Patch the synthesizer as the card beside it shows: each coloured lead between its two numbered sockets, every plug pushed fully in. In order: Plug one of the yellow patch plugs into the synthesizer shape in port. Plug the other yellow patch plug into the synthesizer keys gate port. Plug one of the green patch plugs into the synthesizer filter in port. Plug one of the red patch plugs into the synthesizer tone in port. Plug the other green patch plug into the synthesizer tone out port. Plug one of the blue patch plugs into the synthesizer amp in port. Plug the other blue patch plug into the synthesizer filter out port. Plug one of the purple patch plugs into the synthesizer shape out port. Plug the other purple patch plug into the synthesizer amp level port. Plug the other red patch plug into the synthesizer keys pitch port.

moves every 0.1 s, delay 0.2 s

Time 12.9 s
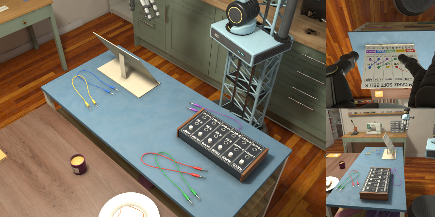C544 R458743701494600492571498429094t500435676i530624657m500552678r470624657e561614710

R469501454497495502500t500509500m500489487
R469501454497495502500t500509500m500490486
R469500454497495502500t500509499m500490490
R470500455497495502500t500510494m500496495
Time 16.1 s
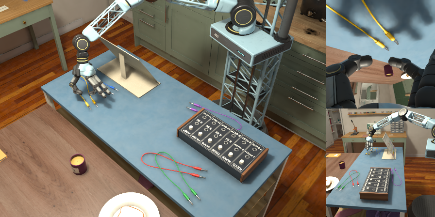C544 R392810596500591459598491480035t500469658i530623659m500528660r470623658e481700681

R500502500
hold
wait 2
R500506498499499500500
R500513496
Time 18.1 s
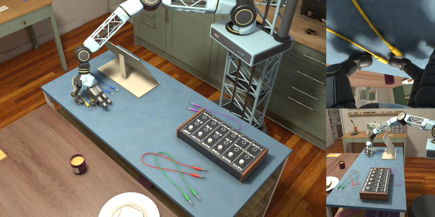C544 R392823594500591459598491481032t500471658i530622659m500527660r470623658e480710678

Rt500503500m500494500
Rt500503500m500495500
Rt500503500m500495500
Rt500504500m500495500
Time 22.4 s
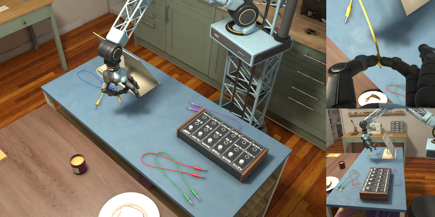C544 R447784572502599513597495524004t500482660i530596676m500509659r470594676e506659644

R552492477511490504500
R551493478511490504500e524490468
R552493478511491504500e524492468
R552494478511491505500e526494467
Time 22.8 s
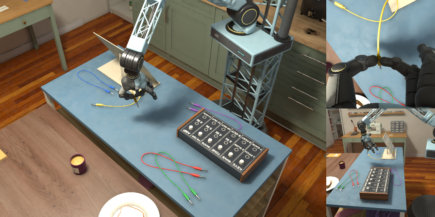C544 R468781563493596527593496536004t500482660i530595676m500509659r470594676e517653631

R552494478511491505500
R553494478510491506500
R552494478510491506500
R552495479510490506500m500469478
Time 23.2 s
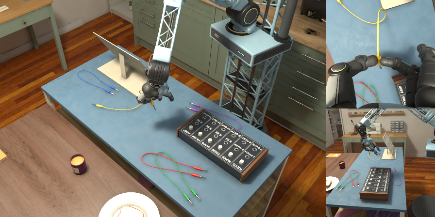C544 R490778555482590540588497547004t500482660i530595676m500509659r470594676e528650617

R552496478510491506500
R552496479510491507500
R552496478509491507500
R553498478509491508500
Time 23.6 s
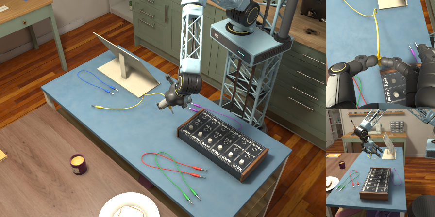C544 R511776546468582548581498558004t500482660i530595676m500509660r470594676e541651604

R552498479509491508500m500466474e532512466
R552499479508491508500t500522480m500463468e533514467
R552500479508491508500t500519490m500464468e535516468
R553503480508491509500m500465468e538520467
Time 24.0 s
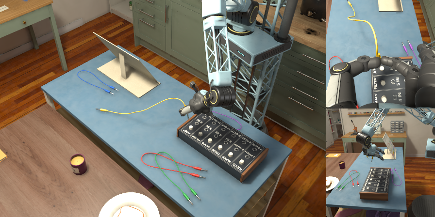C544 R532774538453571552573499568000t500490652i530595676m500507661r470594676e555655590

R543504483506493508500t500520489
R522503492503496504500t500519489m500466469
Rt500519488m500465468r500501500
Rm500466470
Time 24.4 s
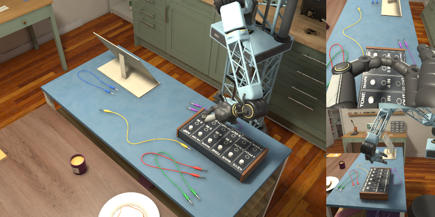C544 R552775530439560552565500576000t500491654i530595676m500507661r470594676e568661580

R499500500t500515490i500496501m500470474r500495502
Rt500512493i500493503m500475479r500491504
Rt500509494i500491503m500478482r500491503
Rt500506496i500491503m500482486r500491503
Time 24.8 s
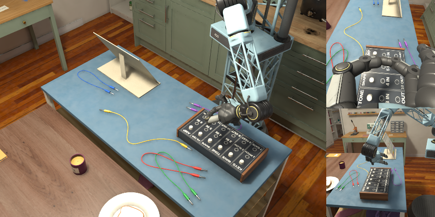C544 R552775530439560552565500576000t500491655i530592677m500507661r470592677e568661580

Rt500504497i500492503m500486488r500492502
R495502500t500501498i500502500m500491490r500502500
R488505501t500492501i500521491m500504496r500522491
R481507501500505499500t500484504i500535481m500515500r500530486
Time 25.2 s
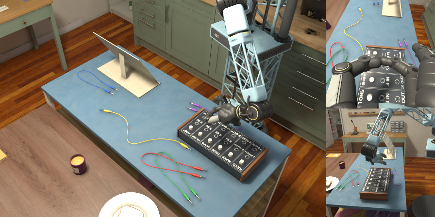C544 R552775530439560552565499576000t500490654i530583681m500507661r470582681e567661580

R478508500499510499500t500483505i500525486m500518502r500527485
R479508499498515498500t500489502i500516489m500513502r500517489
R482507500498518498500t500495501i500512490r500513490
R483506500498519498500t500499500m500501500r500510492
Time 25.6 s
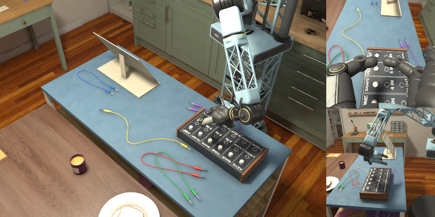C544 R544778530445561557572499570022t500476657i530614665m500522660r470613666e562666579

R483506500498519498500i500506495m500499500
R483506500497519498500t500501501
R484505500497518498500
R484505501497518498500m500499500
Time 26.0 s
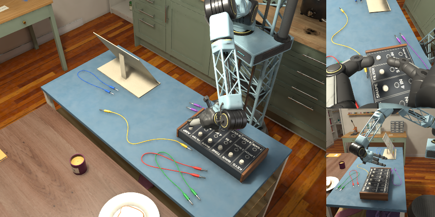C544 R537781530464564568588499548027t500474657i530624657m500524660r470623658e555672579

R484506500497519499500t500501500m500499500
R483506501497519499500t500501500m500499500
R483505501497519499500t500502500m500499500
R483505501497519499500m500499500
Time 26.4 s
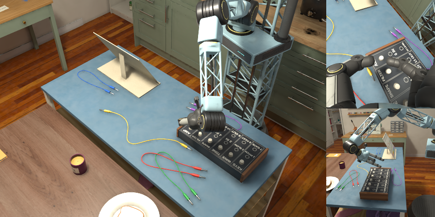C544 R531783530485568572597498523025t500475658i530625657m500523660r470623658e547678580

R483506501497519499500t500501500
R484506501497518500500
R484506502497518500500
R484506502497519500500
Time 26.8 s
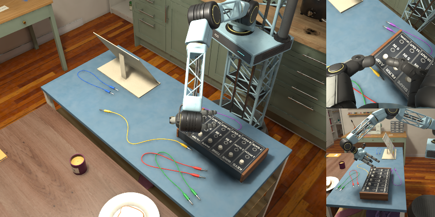C544 R525786530505571570600497496023t500476658i530625657m500522660r470623658e539683582

R483506502496519500500
R484506502496519501500
R485505502497519501500
R484506502497519501500
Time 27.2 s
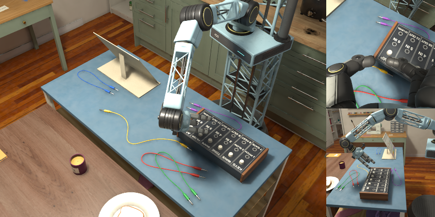C544 R519788530522574563595497470023t500476658i530625657m500522660r470623658e531686587

R484507501497519501500
R484506502497519501500
R485506502497518501500
R485506502497518501500
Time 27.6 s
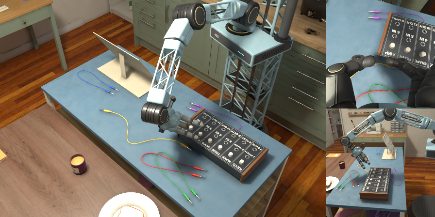C544 R513791531537577552584497445023t500476658i530625657m500522660r470623658e524687592

R485507502497519502500e482498520
R486507502497519502500
R486507503497519502500
R486507503497519502500
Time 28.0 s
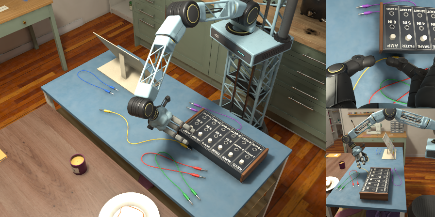C544 R506794531548580536564496423023t500476658i530625657m500522660r470623658e517687599

R486508502498519503500
R487509502498519503500
R488510502498519503500
R489510502498519503500
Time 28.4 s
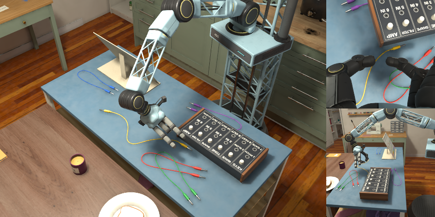C544 R500798531553583519541495409023t500476658i530625657m500522660r470623658e513684606

R490512502498518503500
R496516502498515503500
R502520502499512502500
R505519501499507501500
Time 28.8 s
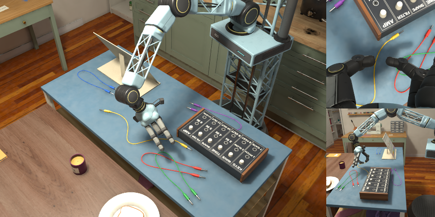C544 R497802531553585505519494402023t500476658i530625657m500522660r470623658e510681612

R505515500
R503509500
hold
hold
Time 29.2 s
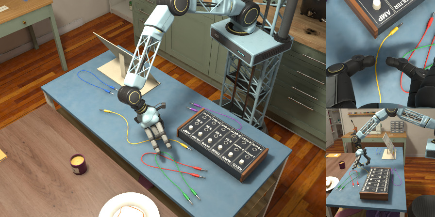C544 R498809532552585500511494401023t500476658i530625657m500522660r470623658e509682612

hold
R507506501
R515512501
R520519501
R518521501
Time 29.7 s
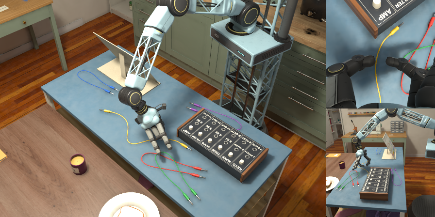C544 R500812532552585500511493401023t500476658i530625657m500522660r470623658e509682612

R512522502
R504519501
R500513500
R500508500
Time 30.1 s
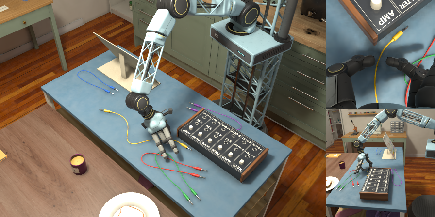C544 R506820532552585500511494401023t500476658i530625657m500522660r470623658e509686610

R500504500
hold
Rr500505495
R500500500501501500500r500502498
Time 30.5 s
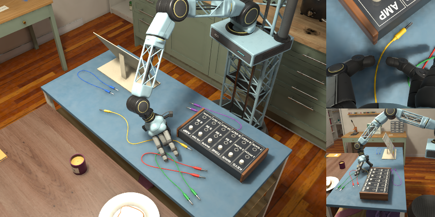C544 R506823532552585500511493401023t500476658i530625657m500522660r470624658e508687610

Rr500502498
Rr500502498
Rr500502498
R500501501
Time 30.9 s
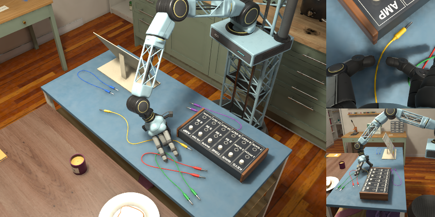C544 R506823532552585500510493401022t500476658i530625657m500522660r470625657e508687610

R500502501
R500503500
R500503500r500501498
R500500500
Rr500500499
Rr500502498
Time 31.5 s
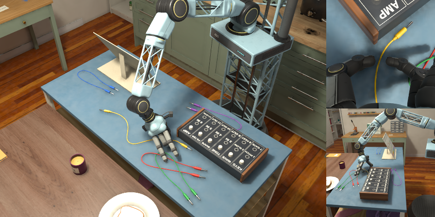C544 R506824532552586499510493401022t500476658i530625657m500522660r470625656e508687610

Rr500502497
Rr500502497
Rr500503496
Rt500503500m500497500r500500499
R500501500502499500500t500505500m500495500
Rm500495500
Rt500504500m500495500
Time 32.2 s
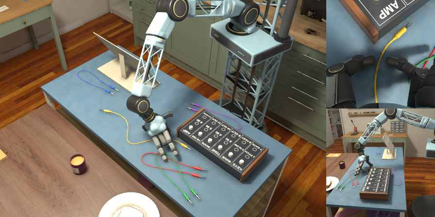C544 R506823532552586500511493401018t500478658i530625657m500519660r470624657e508687610

Rt500503500m500495500r500501499
Rt500503500m500495500
Rt500504500m500495500
Rt500504500m500495500
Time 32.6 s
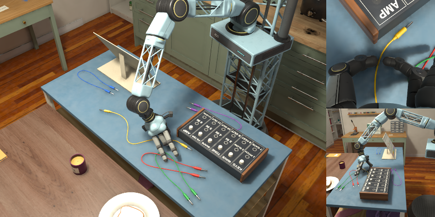C544 R506823532552586500511493401008t500482658i530625657m500513660r470624658e508687610

R500501501t500504500m500495500
R497501502t500505500
R492501505
R485501508t500501499m500498499
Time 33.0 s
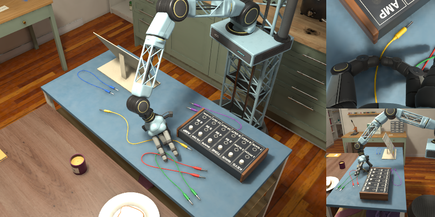C544 R505823533552586500511493401000t500487659i530625657m500508661r470624657e508687610

R480501511t500501498i500495504m500495498r500498502
R478501512t500503497i500494505m500492496r500496504
R477501513t500513492i500494505m500479486r500495504
R476501514t500520485i500493505m500469474r500492507
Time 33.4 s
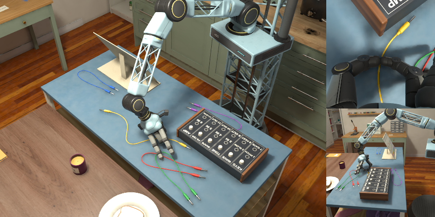C544 R499823536552586500511493401000t500487658i530621660m500507660r470624658e506689612

R476502514t500523483i500492506m500466470
R476502513i500492505
R477502513i500492505r500490508
R480502511i500492505r500490508
